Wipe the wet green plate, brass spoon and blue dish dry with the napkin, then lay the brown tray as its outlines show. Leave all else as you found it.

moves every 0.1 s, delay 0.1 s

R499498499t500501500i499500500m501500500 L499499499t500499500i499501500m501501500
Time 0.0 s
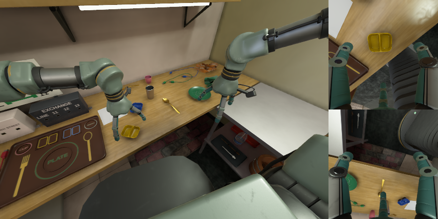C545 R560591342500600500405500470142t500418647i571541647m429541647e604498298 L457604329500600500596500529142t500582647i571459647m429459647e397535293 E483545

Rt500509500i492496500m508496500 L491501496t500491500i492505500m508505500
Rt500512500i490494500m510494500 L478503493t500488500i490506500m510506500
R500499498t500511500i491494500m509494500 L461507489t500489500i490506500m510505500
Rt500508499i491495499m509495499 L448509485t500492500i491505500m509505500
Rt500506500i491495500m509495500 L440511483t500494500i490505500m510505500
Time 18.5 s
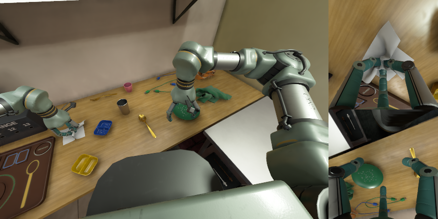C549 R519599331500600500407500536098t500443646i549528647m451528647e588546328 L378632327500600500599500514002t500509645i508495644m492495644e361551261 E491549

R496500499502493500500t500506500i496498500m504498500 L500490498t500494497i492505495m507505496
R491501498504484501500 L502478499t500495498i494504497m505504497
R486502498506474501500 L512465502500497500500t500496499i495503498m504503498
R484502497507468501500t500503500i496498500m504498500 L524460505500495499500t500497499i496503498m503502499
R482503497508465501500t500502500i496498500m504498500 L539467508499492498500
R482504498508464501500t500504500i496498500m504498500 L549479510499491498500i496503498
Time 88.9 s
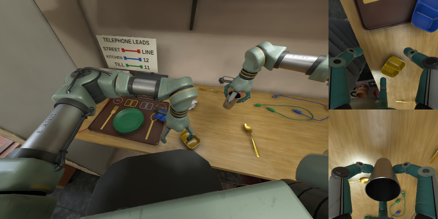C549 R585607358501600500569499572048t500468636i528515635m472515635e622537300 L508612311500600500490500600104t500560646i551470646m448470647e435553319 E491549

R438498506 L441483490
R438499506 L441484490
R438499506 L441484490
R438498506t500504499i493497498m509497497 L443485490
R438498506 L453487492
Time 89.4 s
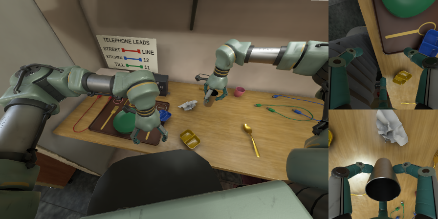C549 R557606362501600500569499572048t500468636i528515635m472515635e605535315 L481605308500600500490500600104t500560646i551470646m448470647e408548311 E491549

R438498506 L465490493
R439498506 L481493496
R440498506
R439498506
R439499506t500505498i492497497m508497496
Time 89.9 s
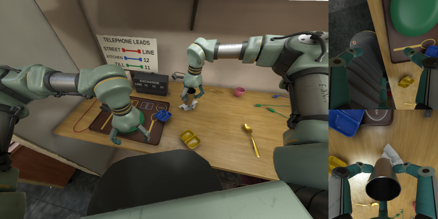C549 R530606365501600500569500572048t500468636i528515635m472516635e584534327 L469602306500600500490500600104t500560646i551470646m448470647e400546306 E491549

R438500506
R440504506
R443512505
R450520504
R467525502 L500499499
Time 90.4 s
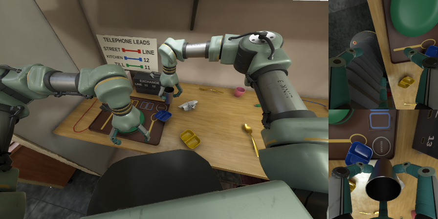C549 R502609368501600500569500572048t500468636i528515635m472516635e559538333 L469602306500600500490500600104t500560646i551470646m448470647e400546306 E491549

R485525501
R498517500
hold
hold
hold
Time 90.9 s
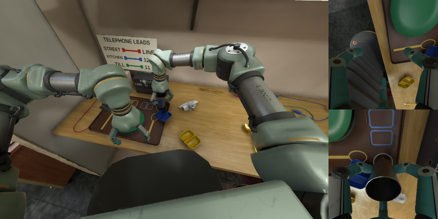C549 R496618369501600500569500572048t500468636i528515635m472516635e555543334 L469602306500600500490500600104t500560646i551470646m448470647e400546306 E491549

hold
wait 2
L501499499
R502499499 L502500500
hold
Rt500504499i492498497m507497498 L501499499
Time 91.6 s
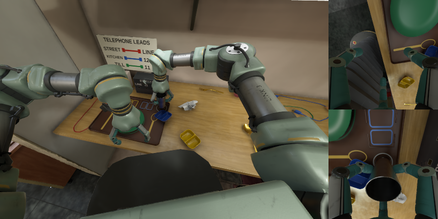C549 R496618369500600500569500572048t500468636i528515635m472516635e555543334 L470602306500600500490500600104t500560646i551470646m448470647e400546306 E491549

hold
hold
R500505498
R499511498
R499513498
